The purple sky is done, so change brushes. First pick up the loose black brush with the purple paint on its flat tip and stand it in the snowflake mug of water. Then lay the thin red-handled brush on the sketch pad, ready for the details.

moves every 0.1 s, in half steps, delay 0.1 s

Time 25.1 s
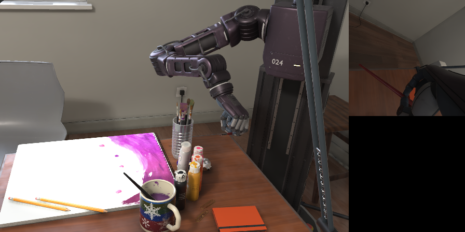C526 R544609454489598483577497436000t515528590i517542591m506538553r492536547l482535543e496580531

R396460441496544500500
R392464455497544499500
R385470466497544499500
R382476477497544499500
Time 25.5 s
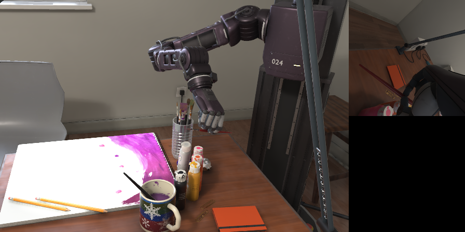C526 R524602443486598485555495417000t515528590i517542591m506538553r492536547l482535543e495576528

R379484487497544499500
R378492495499544498500
R378502504499544498500
R381512509500544500500
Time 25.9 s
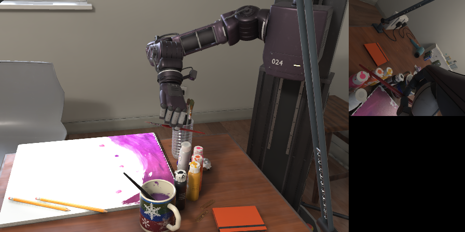C526 R501599441484598489529494405000t515528590i517542591m506538553r492536547l482535543e493573531

R382524518502544499500
R384534521502544499500
R389544527502544499500
R391552531503546501500e500504512
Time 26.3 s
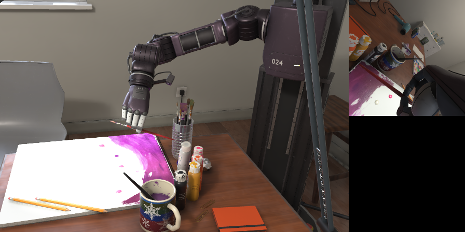C526 R478604444483598494501494400000t515528590i517542591m506538553r492536547l482535543e493573534

R398562534504544500500
R402570534504544500500
R413576533504542500500
R422580532504542500500
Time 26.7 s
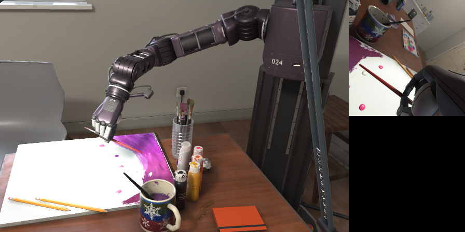C526 R458616451484599502472497404000t515528590i517542591m506538553r492536547l482535543e493574535

R438580528504538500500
R453574522503534501500
R470560512503526501500
R485548506503520501500
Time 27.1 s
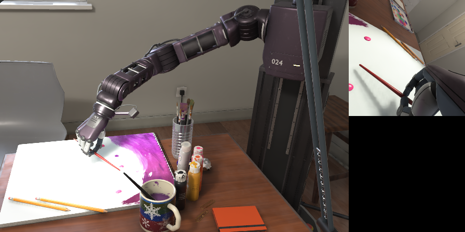C526 R447631456486599508450500413000t515528590i517542591m506538553r492536547l482535543e495579532

R493536504501514502500
R499528503501510502500
R501516502
hold
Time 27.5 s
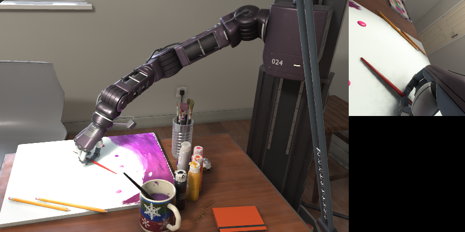C526 R445638457486598510443500418000t515528590i517542591m506538553r492536547l482535543e498582528

hold
R502500499500500500500
hold
hold
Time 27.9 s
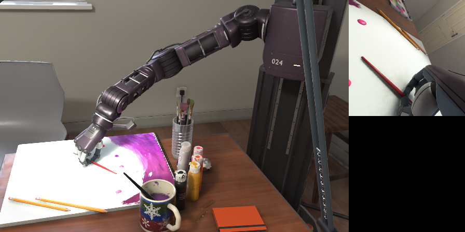C526 R445638457486599510442501418000t515528590i517542591m506538553r492536547l482535543e498582528

Rt501511495r499501500
Rt500506498i501494496
Rt501500500i500499500r500499500
Rt500498500i500502501r501499500
R503500501t500496500i500504501
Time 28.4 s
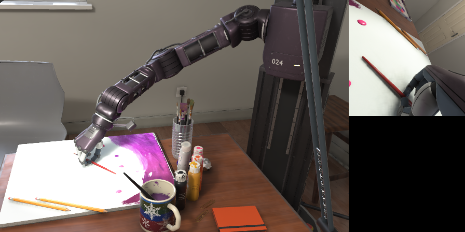C526 R445638456486599510442501418001t515527590i516542592m506538553r492535547l482535543e498582528

Rt500492501i499513500m500499502r500500501l500500501
Rt499493501i498514500m500499505r500498503l500500503
Rt500499500i498513500m500499506r500499505l500499503
Rt500505500i498508500m500499506l500499503
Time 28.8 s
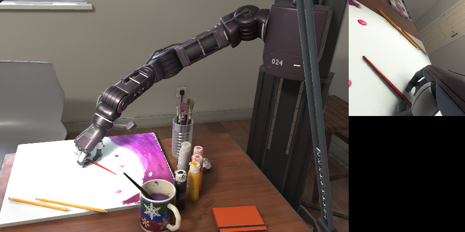C526 R445638457486598510442501418013t514520591i515553591m506537556r492534549l482535545e498582528

R502488499t500504500m500500505r499500505l501498505
R502472499t500502499i500496499m500500502l501499503
R500446500497500502500t500504498i501490498m500500498r500500499l501500500
R497420499491498505500t500508496i502487496
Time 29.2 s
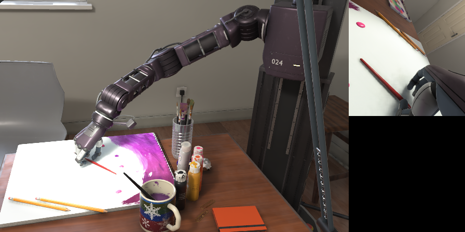C526 R445636456486598511442501418010t514524590i514556591m506536562r491534555l482533549e497581528

R495406498484498509500t500506497i501493497r500500498
R493402495479496512500t500497501i500504501m500500501r500500501l500500501e481470540
R493416495476496514500t499488504i498514504e483474539
R493436495477494513500t499488503i497515503m500500502r500500502e489482534
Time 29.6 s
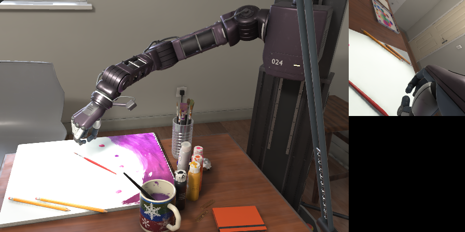C526 R443619455480598500444489418004t514527588i516550589m506536560r492534553l482533548e494577534

R495462496484496509500t499490502m500500502r500500502l500500501
Rt499495500i499505500
R502494499
Rt500499499l500499501
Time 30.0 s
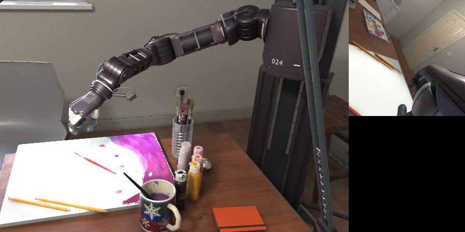C526 R442612454476597491447479418022t513515591i513564591m506536562r492534555l482533549e493575539

R503498501
hold
hold
hold
R503496501
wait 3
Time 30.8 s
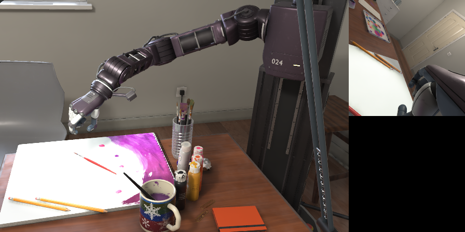C526 R442612454476597491447479418023t513515590i513564591m506536562r492534556l482532550e493574539

hold
hold
hold
hold
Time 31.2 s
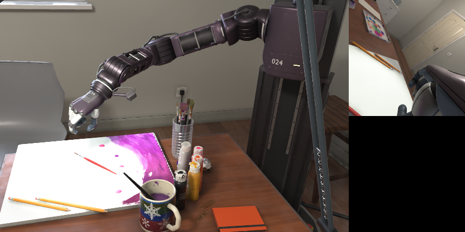C526 R442612454476597491447479418023t513515590i513564591m506536562r492534556l482532550e493574539

hold
hold
hold
hold
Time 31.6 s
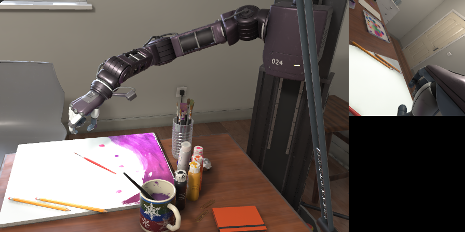C526 R442612454476597491447479418023t513515590i513564591m506536562r492534556l482532550e493574539

done
